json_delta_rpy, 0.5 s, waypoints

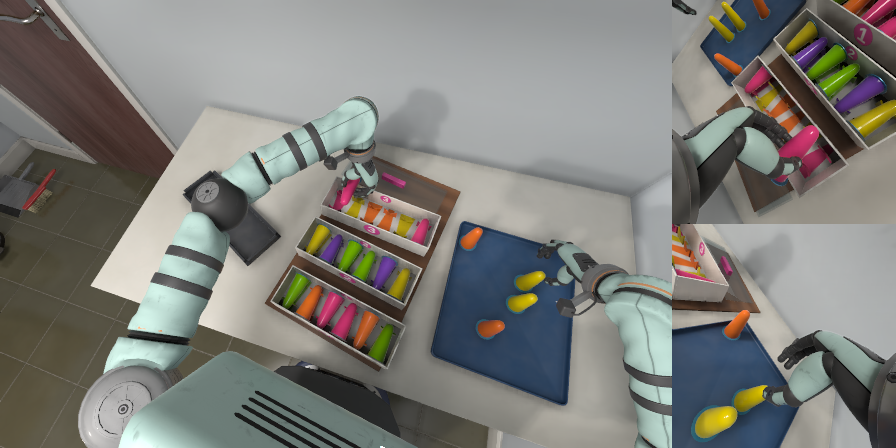R 537 -353 131, 6 5 -100, 97 25 7, 38, tips 12 14 104, 18 65 105, 3 65 105. L 611 86 125, -3 50 -87, 6 87 50, 22, tips 13 -22 104, 18 -56 105, 3 -58 105. Base. Camera 237 -29 760, 39 17 -91, 31 -95 -5

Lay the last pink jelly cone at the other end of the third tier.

{"right": {"position": {"x": 1.2, "y": -14.6, "z": -18.9}, "rotation": {"roll": -2.7, "pitch": 3.2, "yaw": -2.4}, "thumb": {"thumb_x": 0.1, "thumb_y": -0.3, "thumb_z": 0.0}, "index": {"index_x": 0.0, "index_y": 0.4, "index_z": 0.0}, "middle": {"middle_x": 0.0, "middle_y": -0.7, "middle_z": -0.8}}, "left": {"position": {"x": 5.5, "y": 29.5, "z": -15.4}, "rotation": {"roll": 6.0, "pitch": -2.1, "yaw": -6.7}, "grip": 0.09, "thumb": {"thumb_x": 1.1, "thumb_y": -10.1, "thumb_z": -2.2}, "index": {"index_x": -0.3, "index_y": 6.4, "index_z": -1.7}, "middle": {"middle_x": 0.5, "middle_y": 4.2, "middle_z": -2.1}}, "base": {"forward": 0.1, "left": -0.1, "turn_left": 0.0}}
